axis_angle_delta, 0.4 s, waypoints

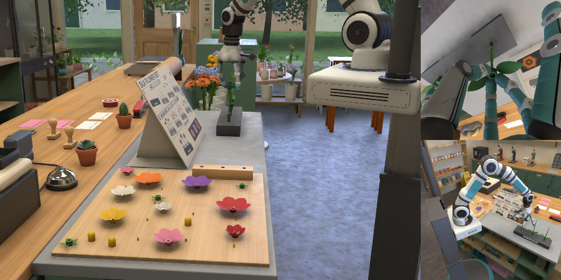R 578 -137 188, 4 0 -100, 89 45 3, 11, tips 0 -14 146, 97 -32 141, 9 11 146, -7 10 145, -97 -32 141. Base. Camera -220 1408 484, 47 -83 -29, -87 -50 1

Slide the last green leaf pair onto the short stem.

position: 0.0 0.0 -3.9; gripper: 0.0; thumb: 0.0 0.3 -0.2; index: 0.0 0.0 0.0; middle: -0.1 -0.4 -0.2; ring: 0.0 -0.1 0.0; little: 0.0 0.0 0.0
base: 0.0 0.0 0.0
